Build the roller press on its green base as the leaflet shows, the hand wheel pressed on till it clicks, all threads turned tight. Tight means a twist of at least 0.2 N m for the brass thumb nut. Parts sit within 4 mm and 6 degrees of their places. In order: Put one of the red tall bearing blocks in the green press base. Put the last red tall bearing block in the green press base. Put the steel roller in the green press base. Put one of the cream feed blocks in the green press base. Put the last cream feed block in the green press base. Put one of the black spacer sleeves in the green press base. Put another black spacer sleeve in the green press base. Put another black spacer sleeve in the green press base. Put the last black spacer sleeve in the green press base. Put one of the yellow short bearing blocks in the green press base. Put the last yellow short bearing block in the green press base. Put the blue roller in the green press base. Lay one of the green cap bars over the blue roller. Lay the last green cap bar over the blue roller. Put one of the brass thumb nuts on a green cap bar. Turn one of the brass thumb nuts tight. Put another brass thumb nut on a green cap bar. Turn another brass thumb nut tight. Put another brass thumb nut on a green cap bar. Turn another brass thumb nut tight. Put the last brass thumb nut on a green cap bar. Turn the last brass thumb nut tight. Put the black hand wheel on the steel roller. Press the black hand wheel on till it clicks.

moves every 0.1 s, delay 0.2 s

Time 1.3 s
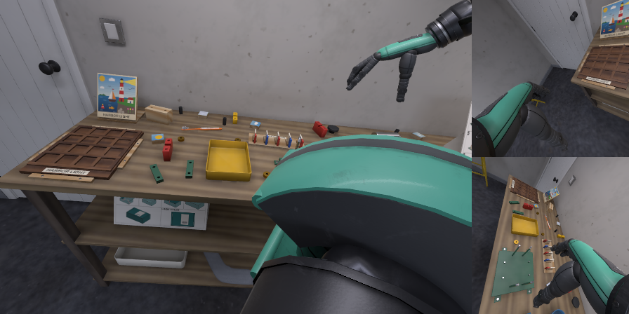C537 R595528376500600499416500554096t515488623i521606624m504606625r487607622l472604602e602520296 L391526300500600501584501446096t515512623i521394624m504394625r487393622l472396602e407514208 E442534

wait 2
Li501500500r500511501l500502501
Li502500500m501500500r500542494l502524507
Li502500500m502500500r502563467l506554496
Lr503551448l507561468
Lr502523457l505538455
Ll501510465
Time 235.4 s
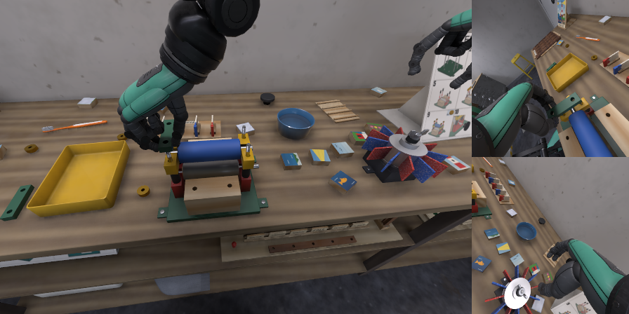C546 R601533348500600500447500585057t515511625i524582626m506583626r490540566l479540559e626522255 L472549314501600500599499511016t515470624i523439625m505439625r490457556l478459551e430481273 E493536

L499510501e504496498
L500511500
L500510500
L500510499
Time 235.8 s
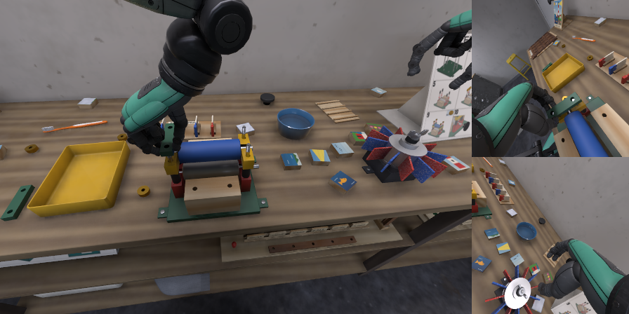C545 R601533348500600500447500585057t515511625i524582626m506583626r490540566l479540559e626522255 L472554316502600504600498509016t515470624i523439625m505439625r490457556l478459551e431480271 E493536

L500508499
L500505500
hold
L500503500
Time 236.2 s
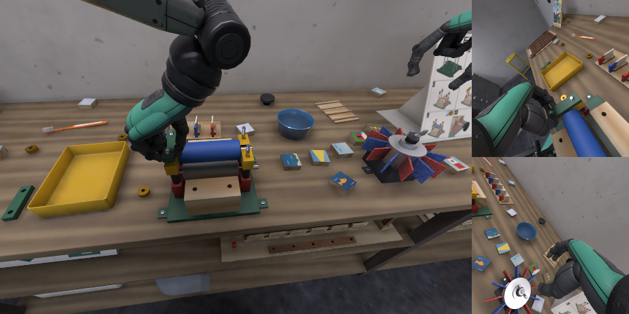C545 R601533348500600500447500585057t515511625i524582626m506583626r490540566l479540559e626522255 L471557316502600504600498509016t515470624i523439625m505439625r490457556l478459551e431481272 E493536

hold
L500502500
L500499499
L499496499
L499499499
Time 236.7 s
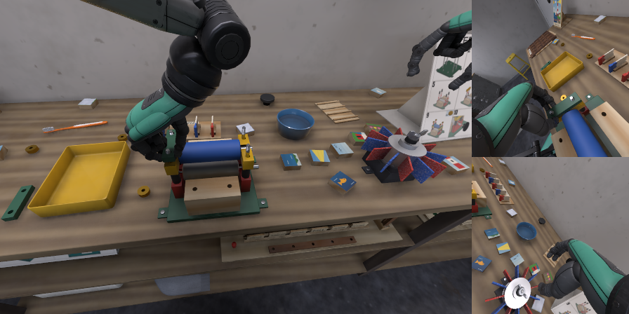C545 R601533348500600500447500585057t515511625i524582626m506583626r490540566l479540559e626522255 L471557316502600504600498509016t515470624i523439625m505439625r490457556l478459551e431481273 E493536

L500504499
L500505499
hold
hold
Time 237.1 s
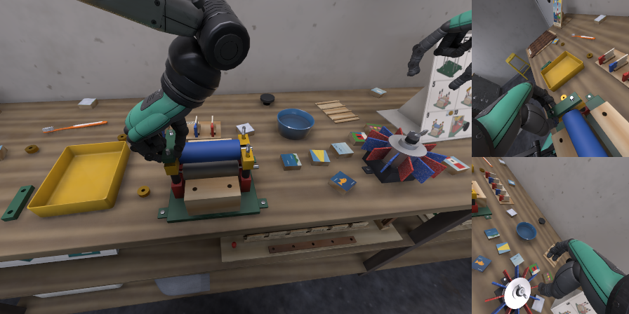C545 R601533348500600500447500585057t515511625i524582626m506583626r490540566l479540559e626522255 L471557315502600504600498509016t515470624i523439625m505439625r490457556l478459551e431481272 E493536

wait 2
L500502500
L500504500
L500505500
L500504500
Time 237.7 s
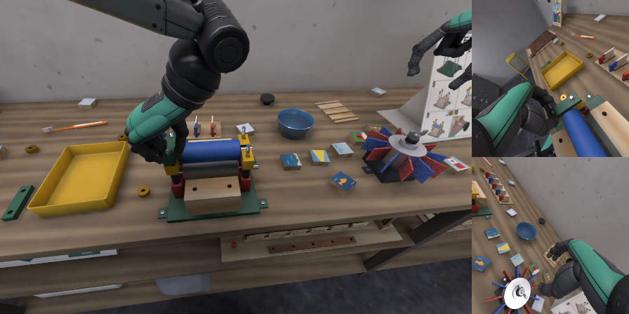C545 R601533348500600500447500585057t515511625i524582626m506583626r490540566l479540559e626522254 L471558315502600504600498509016t515470624i523439625m505439625r490457556l478459551e431481273 E493536

hold
hold
hold
Lt501486496i499507498m500507497
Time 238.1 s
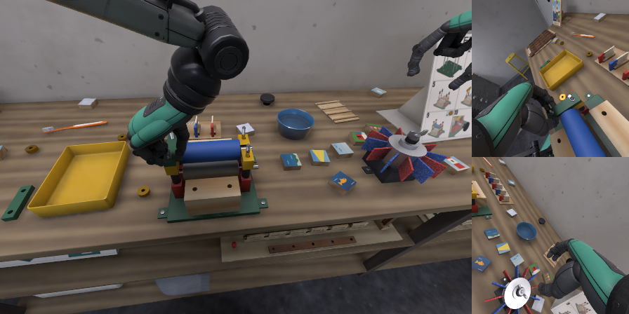C545 R601533348500600500447500585057t515511625i524582626m506583626r490540566l479540559e626522255 L471560316502600504600498509016t515470624i523439625m505439625r490457556l478459551e431482273 E493536

Lt499500500i500501500m500501500
Lt500501500i500499500m500499500
Lt500501500i500498500m500498500
Lt500501500i500498500m500498500
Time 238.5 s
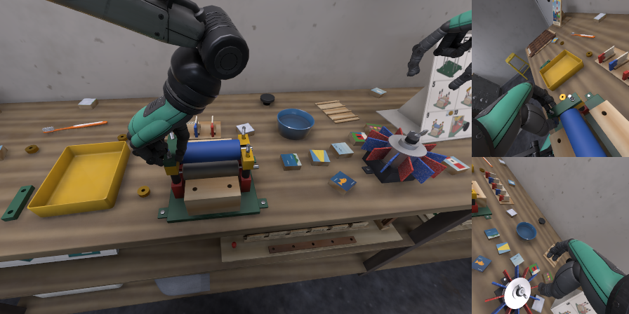C545 R601533348500600500447500585057t515511625i524582626m506583626r490540566l479540559e626522255 L471560316502600504600498509019t514472624i523438626m506439625r490457556l478459551e431482273 E493536

Lt500502500i500497500m500497500
Lt500507500i500492500m500492500r500500503l500501501
Lt500505500r500501504l501502505
Lr500502507
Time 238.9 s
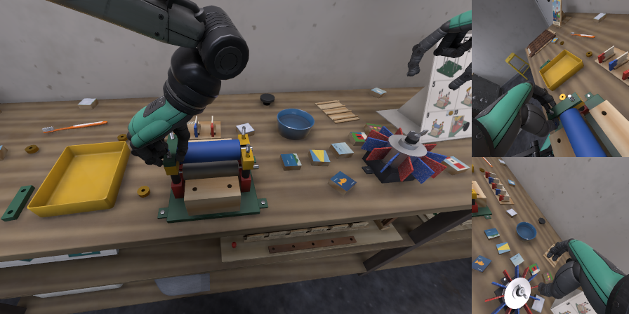C545 R601533348500600500447500585057t515511625i524582626m506583626r490540566l479540559e626522255 L471560316502600504600498509024t514474624i523435626m506435625r490457556l478459551e431482273 E493536

Lt501500500m501498500
Lr500499503l500500502
Lr500500502l500500502
Lr500500502
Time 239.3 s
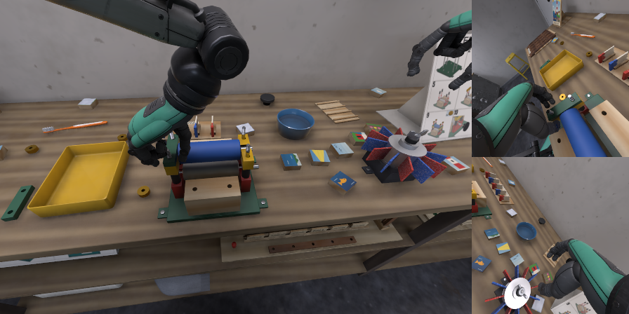C545 R601533348500600500447500585057t515511625i524582626m506583626r490540566l479540559e626522255 L471560316502600504600498509035t515478624i523428626m506429625r490459563l479461556e431482273 E493536

Ll500500502
hold
Lr500501501
L500494499l501500501
L500485499
L498473500501502501500
L495463500500504501500e495487485
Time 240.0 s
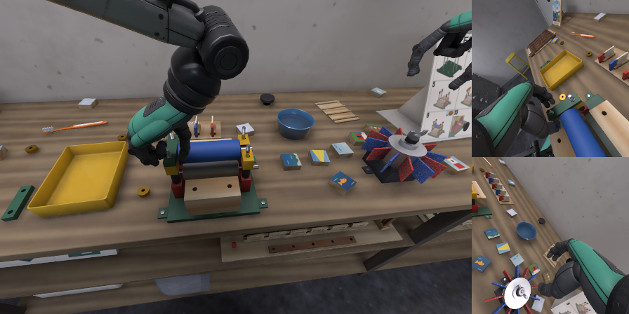C545 R601533348500600500447500585057t515511625i524582626m506583626r490540566l479540559e626522254 L471559315502600504600498509035t515478624i523428626m507429625r490460566l478461559e431481273 E493536

L486466501500512500500e484488481
L474480502500523500500e467494478
L464493502500532501500e454501475
L460499502499535501500e449507472
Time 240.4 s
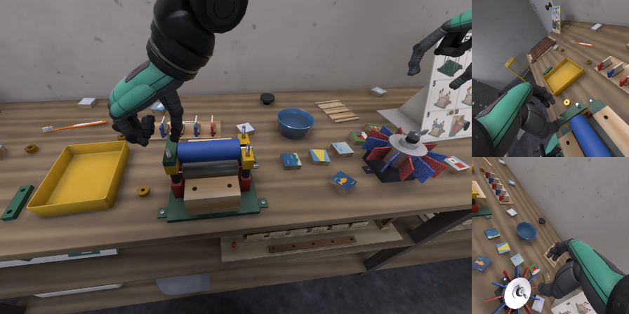C546 R601533348500600500447500585057t515511625i524582626m506583626r490540566l479540559e626522255 L469546316502600504600498501035t515478624i523428626m507429625r490460566l479461560e427477267 E493536

L461500502499535501500e443519472
L461500502499534501500e441530472
L461500502499534501500e441540469
L461499502500535500500e446547464
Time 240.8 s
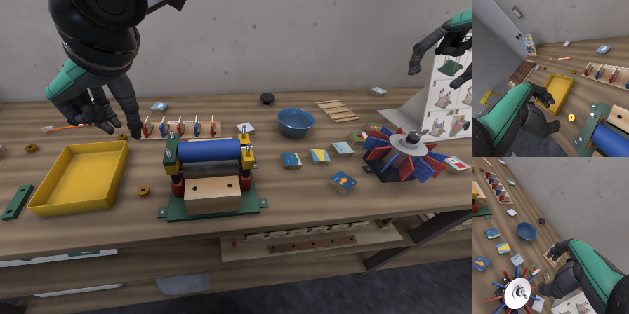C546 R601532348500600500447500585057t515511625i524582626m506583626r490540566l479540559e626522255 L456545316503600503592499460035t515478624i523428626m507429625r490460566l479461560e407480257 E493536

L461500502500535500500e453551461
L461500502499534501500e461552460
L460500502499534501500e472547460
L460501502499535501500
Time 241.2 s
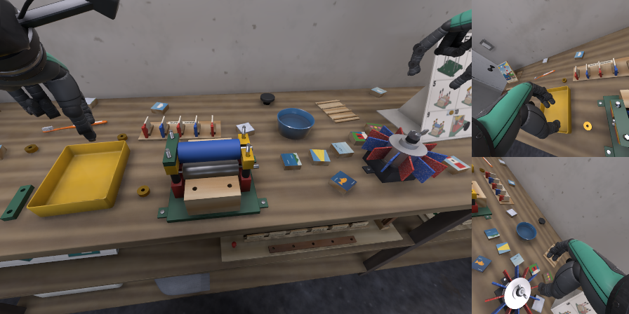C546 R601533348500600500447500585057t515511625i524582626m506583626r490540566l479540559e626522255 L441545317504600501561499421035t515478624i523428626m507429625r490460566l479461560e384498243 E493536

L461500501500535501500
L462500501500535501500
L462500501500536500500
L462500502500536500500
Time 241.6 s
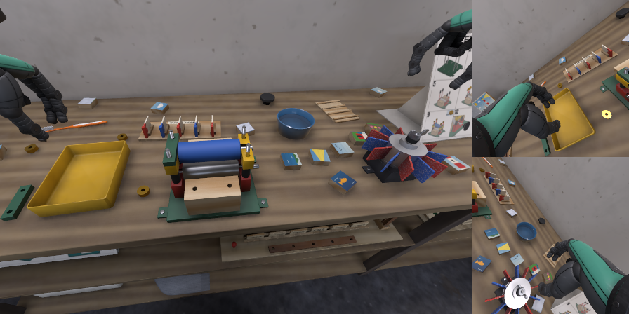C546 R601533348500600500447500585057t515511625i524582626m506583626r490540566l479540559e626522255 L423545318502600499511499401035t515478624i523428626m507429625r490460566l479461560e375516227 E493536

L462501502500536501500
L462502502500536501500
L463506502500536500500
L463511502500536500500
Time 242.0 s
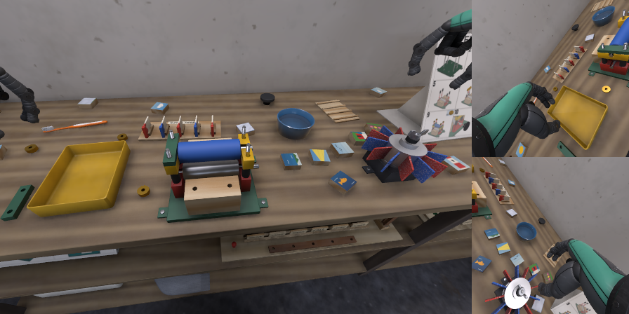C546 R601533348500600500447500585057t515511625i524582626m506583626r490540566l479540559e626522255 L409544319502600499468500405035t515478624i523428626m507429625r490460566l479461560e374522222 E493536

L464522502501535500500e504490519
L465535502501534500500
L468545502501530501500
L474553501500525501500
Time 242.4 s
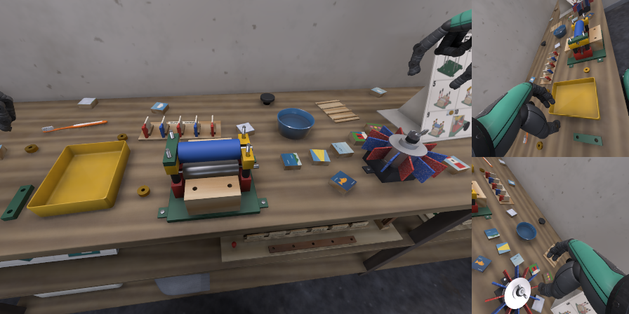C546 R601533348500600500447500585057t515511625i524582626m506583626r490540566l479540559e626522255 L391550320501600499422500437035t515478624i523428626m507429625r490460566l479461560e375520228 E493536

L480548501500519500500
L487535500500513500500
L493520500501507500500
L497508500501503501500
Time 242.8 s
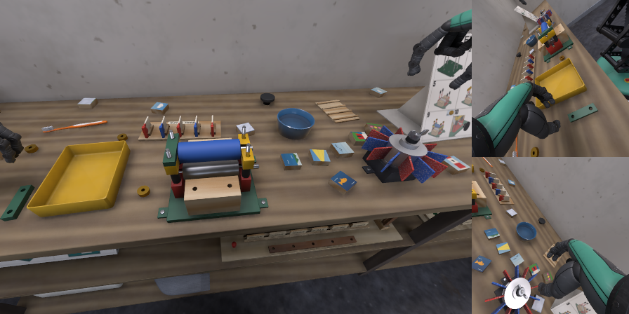C546 R601533348500600500447500585057t515511625i524582626m506583626r490540566l479540559e627522254 L380569321501600499405500469035t515478624i523428626m507429625r490460566l479461560e377520238 E493536

hold
hold
hold
L503508494t500502500i500498500m500498500
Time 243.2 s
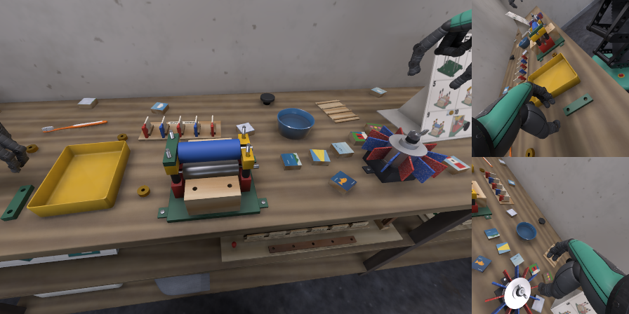C546 R601533348500600500447500585057t515511625i524582626m506583626r490540566l479540559e626522255 L378575321500600500403500475035t515478624i523428626m507429625r490460566l479461560e377521240 E493536

L507517489500500499500e496503487
L508525487i500499500e496506487
L507526490e497510490
L504527493
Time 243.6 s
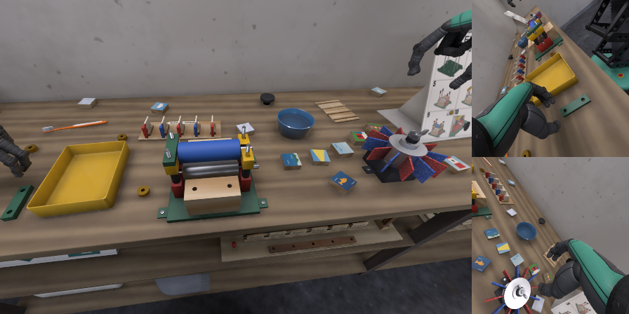C546 R601533348500600500447500585057t515511625i524582626m506583626r490540566l479540559e626522254 L379578319500600500403500475037t515479624i523427626m507427625r490460566l479461560e376522238 E493536

L501522497
L500512500
L500504500
hold
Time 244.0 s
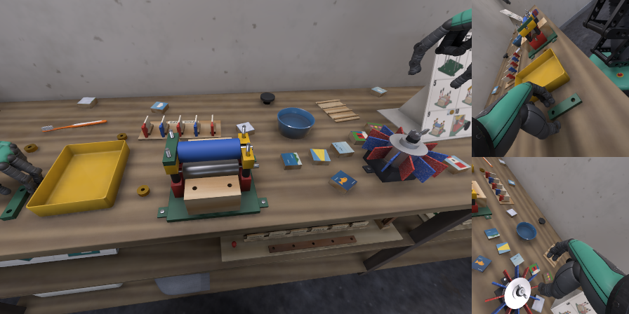C546 R601532347500600500447500585057t515511625i524582626m506583626r490540566l479540559e626522254 L381587316501600500403501475038t515480624i523427626m507427625r490460566l479461560e376525235 E493536

hold
Lt500497500i500503500m500503500
Lt500495500i500505500m500505500
Li500506500
Lt500495500i500506500m500505500
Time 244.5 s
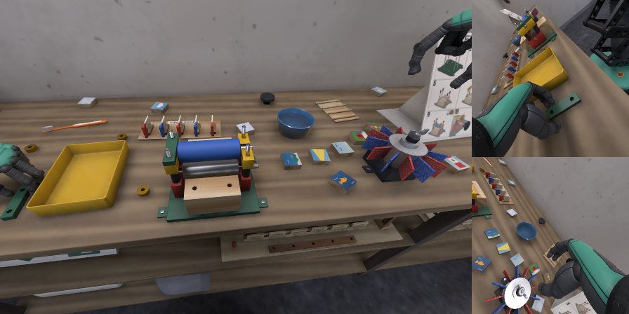C546 R601532347500600500447500585057t515511625i524582626m506583626r490540566l479540559e626522255 L381589316501600500403501475038t515480624i523427625m507427625r490460566l479461560e376525235 E493536

Lt500495500i500506500m500505500
Li500507500m500505500
Lt500495500i500507499m500505500
Lt500495500i500508499m500505500
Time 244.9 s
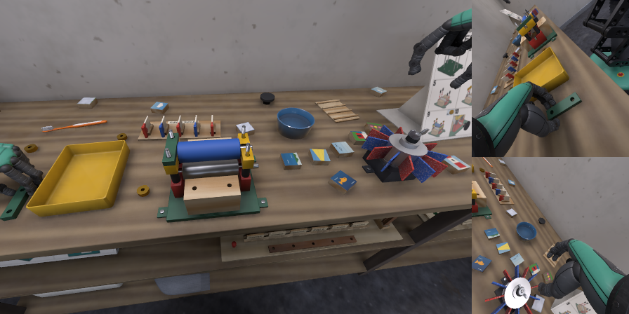C546 R601532347500600500447500585057t515511625i524582626m506583626r490540566l479540559e626522255 L381589316501600500403501475026t515474624i524432626m506434625r490460566l479461560e376525235 E493536

Lt499500500i500507500m500501500
Lt500491497i499505498m499505498r500500499l500500499
Lt502479493i498509496m499509495r500500497l500500497
Lt504470488i497513494m499513493
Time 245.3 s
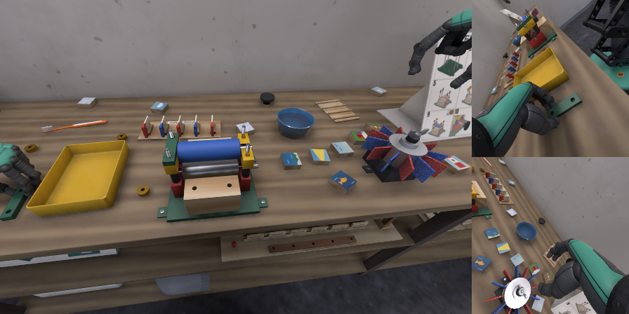C546 R601532347500600500447500585057t515511625i524582626m506583626r490540566l479540559e626522255 L381589316501600501403501475019t515472625i524438626m507438626r490460566l479461560e376525236 E493536

Lt504472489m500512494r500500497l501500497
Li498514495r500500497l501499498
Lm499513495l501499498
Lr500500497l500500498
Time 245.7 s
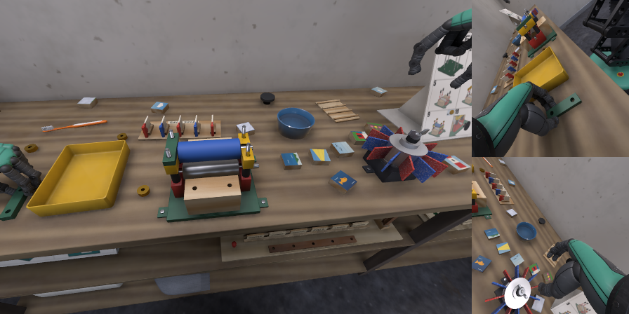C546 R601532347500600500447500585057t515511625i524582626m506583626r490540566l479540559e626522255 L381589316501600500403501475016t515470624i523439625m506439625r490460563l479461557e376525235 E493536

hold
Lm500513494r500499497l500500498
hold
hold
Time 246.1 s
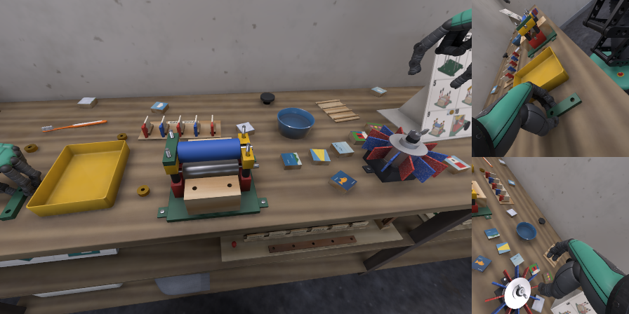C546 R601532347500600500447500585057t515511625i524582626m506583626r490540566l479540559e626522255 L381589316501600501403501475016t515470624i524439625m506439625r490460559l479460554e376525235 E493536

Lr500499498l500499498
hold
hold
Lr499498499l500499500
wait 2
L500500500
L500491500
L501481500
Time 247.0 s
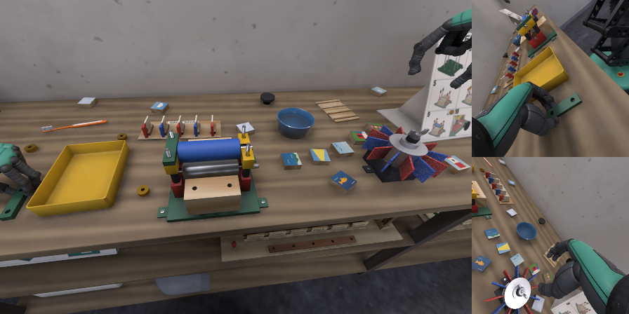C546 R601532347500600500447500585057t515511625i524582626m506583626r490540566l479540559e626522255 L381589316501600501403501475016t515470624i524439625m507439625r490457556l478458551e376525235 E493536

L508471501
L518466502
L532462505500501500500
L544460507
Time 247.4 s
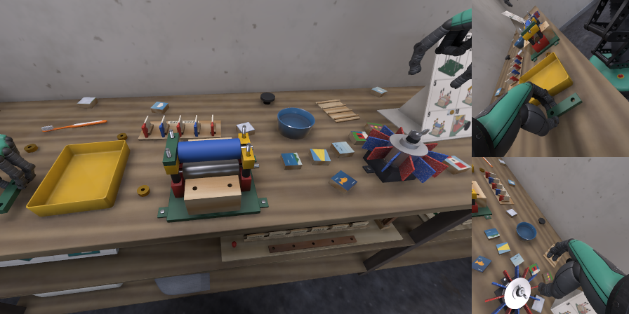C546 R601532347500600500447500585057t515511625i524582626m506583626r490540566l479540559e627522255 L383581316501600500403501475016t515470624i524439625m507439625r490457556l478458551e376524234 E493536

L550460508500502500500e501489504
L551461508e504487508
L552464508e505485512
L554468508500501499500e506485515
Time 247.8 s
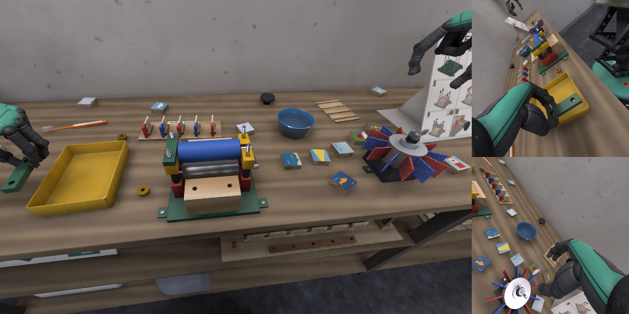C546 R601532348500600500447500585057t515511625i524582626m506583626r490540566l479540559e626522255 L399567319500600501403501476016t515470624i524439625m507439625r490457556l478458551e376521234 E493536

L558473509501502499500e508484518
L560478509501502499500
L562485509500502500500
L563489509500502499500
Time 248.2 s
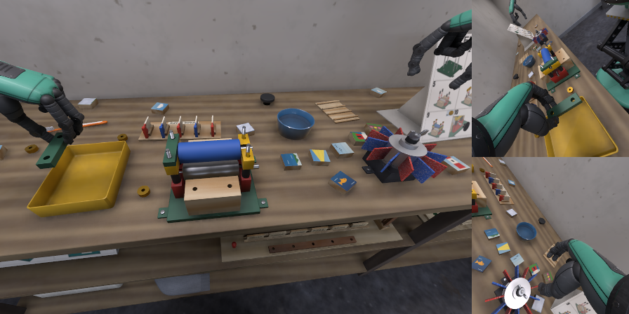C546 R601533348500600500447500585057t515511625i524582626m506583626r490540566l479540559e627522254 L424552323501600501402501479016t515470624i524439625m507439625r490457556l478458551e378515240 E493536

L563493510500502499500e518485530
L563494510501502499500e521483530
L563494510e525482531
L564495509501502499500e528485532
